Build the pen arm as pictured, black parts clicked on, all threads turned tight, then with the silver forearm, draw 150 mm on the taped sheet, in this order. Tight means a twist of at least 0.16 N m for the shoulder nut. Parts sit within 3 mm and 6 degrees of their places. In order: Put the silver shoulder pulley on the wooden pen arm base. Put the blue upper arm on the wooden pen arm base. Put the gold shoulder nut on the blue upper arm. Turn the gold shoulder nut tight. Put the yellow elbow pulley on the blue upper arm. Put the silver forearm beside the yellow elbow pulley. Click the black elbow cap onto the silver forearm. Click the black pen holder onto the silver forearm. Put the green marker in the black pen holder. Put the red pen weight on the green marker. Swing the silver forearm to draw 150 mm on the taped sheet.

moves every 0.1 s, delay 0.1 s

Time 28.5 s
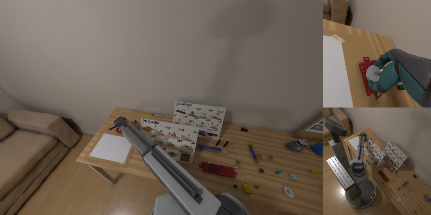C543 R405707404502600500450501586046t515514622i524575623m506576623r492528565l484531556e439651365

R501500501
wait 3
Rt500511498i499495499m500493498r500500499
Rt500502500i500499500m500499500r500500499l500500501
Rt500499500i500501500m500501500r499500500l499500500
Rr499500500l501500500
Rt500499500i500501500m500501500r500500499l501500500
Ri500501500m500501500r501500500l501500500
Rt500496500i500504500m500504500
Rt500493499i500510500m500508500r500501504l500500506
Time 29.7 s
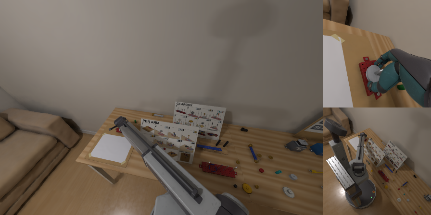C543 R405707404502600500450501586052t515511623i525578623m506579623r493528565l483531556e439651365

Ri499510500m500509500r499501506l500499507
Rt500498500m500506500l499500507
Rt499501500i499502500r499500503l500500506
Rt500502500r500501503l499502508
R501496500r500501503
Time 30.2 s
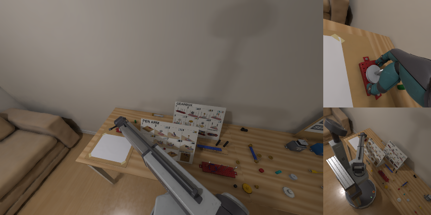C543 R405707404502600500450501586065t515507622i524587623m506587623r492529573l483531565e439651365

R501489500t500501500r500501503
R501483500r500501503
R501482500
R501485500l501500502
R501491501
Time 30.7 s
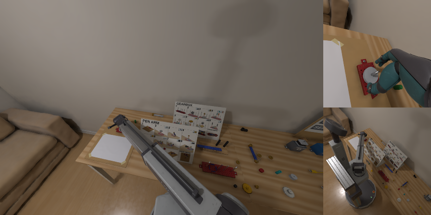C543 R405700404502600500450501586064t515508622i523587623m506587623r492531577l482532570e439645365

hold
hold
hold
R502489501500498500500t500503500i500501500m500497500
R505478501499496500500t500506500i500497500m500494500
R514465501497492501500t500509500i500494500m500490500
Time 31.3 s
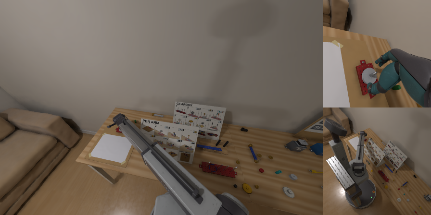C543 R405697404502600500448501585062t515509622i523588623m506586623r492531578l482532571e440640365

R525457502497489501500t500510500i500490500m500489500
R540457503497486500500i500491500m500493500
R551462504497483500500t500505500i500491500m500495500
R558469505498481500500t500504500i500497500m500496500
R562474505500480500500t500504500i500496500
